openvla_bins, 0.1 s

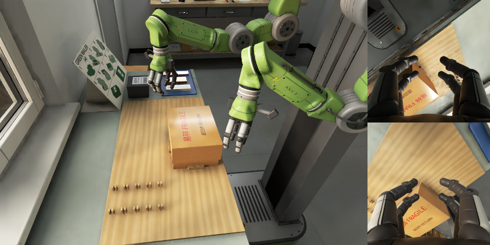R -83 -146 931, 0 76 64, 62 -51 60, 44, tips 19 -30 147, 18 30 147, -18 29 147, -18 -30 146. L 159 62 689, -13 89 44, -45 34 -82, 44, tips 18 30 146, 18 -30 147, -18 -30 147, -18 29 147. Base. Camera 1454, 1 -77 -64

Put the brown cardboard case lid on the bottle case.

done
